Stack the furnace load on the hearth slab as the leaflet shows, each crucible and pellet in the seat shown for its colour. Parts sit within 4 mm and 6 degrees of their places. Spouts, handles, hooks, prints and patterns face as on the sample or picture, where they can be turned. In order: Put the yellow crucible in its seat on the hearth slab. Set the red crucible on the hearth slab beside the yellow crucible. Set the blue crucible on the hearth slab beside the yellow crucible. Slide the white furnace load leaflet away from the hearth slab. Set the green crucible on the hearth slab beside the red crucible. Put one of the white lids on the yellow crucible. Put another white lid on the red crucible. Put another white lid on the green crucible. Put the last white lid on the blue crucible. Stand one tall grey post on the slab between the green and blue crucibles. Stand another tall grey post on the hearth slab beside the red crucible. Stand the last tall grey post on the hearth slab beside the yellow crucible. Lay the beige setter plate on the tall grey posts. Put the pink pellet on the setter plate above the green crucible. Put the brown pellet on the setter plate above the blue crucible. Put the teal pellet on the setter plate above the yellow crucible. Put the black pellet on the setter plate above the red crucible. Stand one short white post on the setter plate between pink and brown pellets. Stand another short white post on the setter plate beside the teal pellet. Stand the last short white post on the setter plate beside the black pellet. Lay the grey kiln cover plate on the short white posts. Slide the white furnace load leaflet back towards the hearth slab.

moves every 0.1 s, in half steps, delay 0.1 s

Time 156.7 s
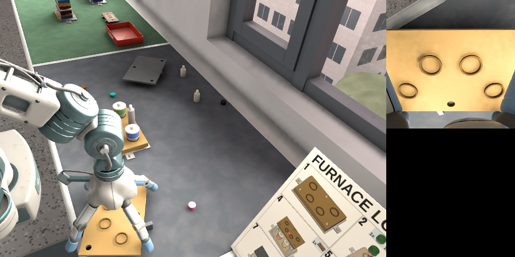C541 R466663356500600500568500573160t500384643i616500643m500616643r384500643e411553343

hold
hold
Rt500511507i489500507m500489507r512500509
hold
hold
Rt500506504i493500505m500493505r503500502
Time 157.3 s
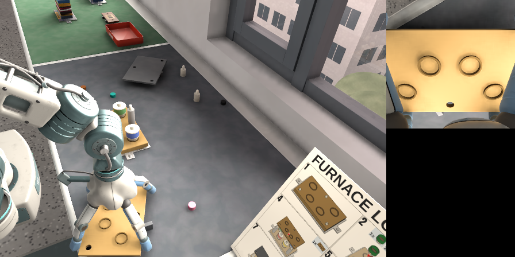C541 R466663357500600500568500573160t500393649i607500649m500607649r392500649e411553343

Rt500503502i495500503m500495503r508500504
Rt500507503i489500505m500489505r516500507
Rt500511505i482500508m500482508r523500510
Rt500512505i481500508m500481508r522500509
hold
R500498500m500483507
R500496500
R500492500i483500507
R500488500
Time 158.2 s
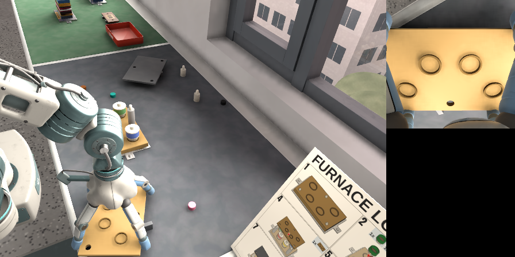C541 R466662357500600500568500573160t500396651i605500651m500604651r395500651e410553343

R500486500
R500490500
R500492500
hold
hold
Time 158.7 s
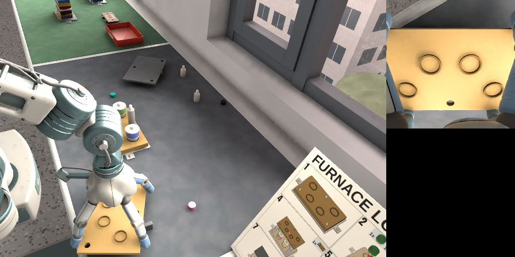C541 R466660356500600500568500573160t500396650i605500650m500604651r395500651e409553343

hold
R502474501500498500500
R501448506
R496422519500494500500
R493408540500490500500
R489412569499486502500e480500490
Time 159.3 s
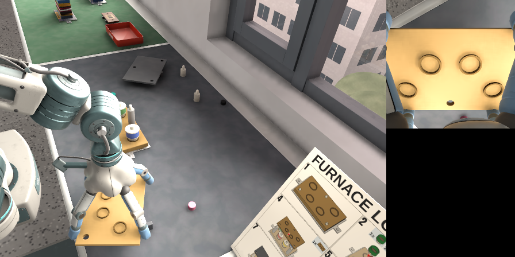C541 R466648359500600500566500575160t500396650i605500650m500604651r396500651e401553341

R484428592500482503500
R480450607500480503500
R480468617502480501500
R478484623502478501500
R477492622502478501500
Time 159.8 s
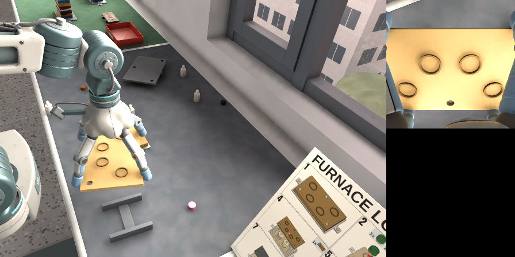C541 R461633385499600500553501585160t500396650i605500650m500604651r396500651e407553344

R478498623502478501500
R478500623502478501500t500511505i483499507m500485506r520499508
R478502623502480501500
R478506621502482501500
R480510607500486500500
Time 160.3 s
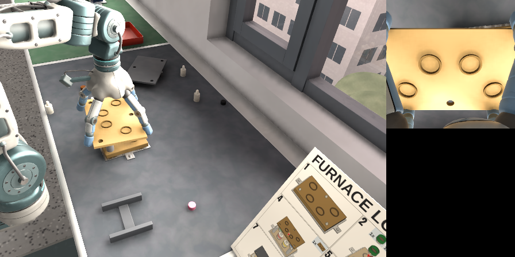C541 R455634418499600499536501593160t500396651i605500650m500604650r396500651e420553361

R482514591501490498500
R488520563503494500500i483499507r520499508
R494522538i483499507r520499508
R498514516i483499507r520499508
Ri483499507r520499508
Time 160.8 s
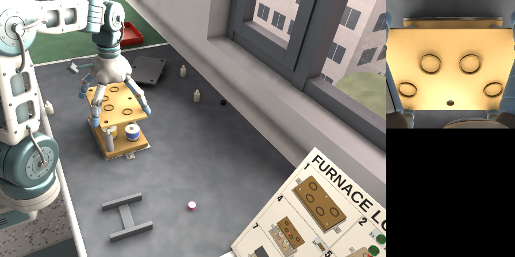C541 R452639437499600499530501595160t500396651i605500650m500604650r396500651e425554373

Ri483499507r520499508
Ri483499507r520498508
R501498498500498500500t500512505i483498507r520498508
R500502500i483498507r520498508
R500508500i483498507r520498508
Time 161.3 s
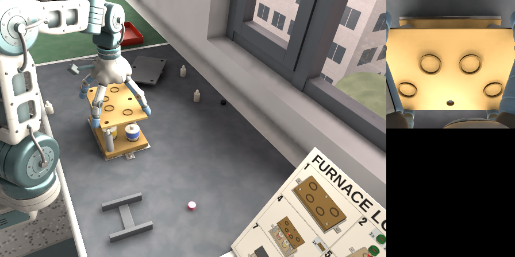C541 R452639437499600500529501596160t500396651i605500650m500604650r396500651e425554373

R500510500501500498500i483498507r520498508
R500508500i483498507r520498508
R498508499i483498507r520498508
R498510499i483498507m501486506r520498508
R500510500i483498507r520498508
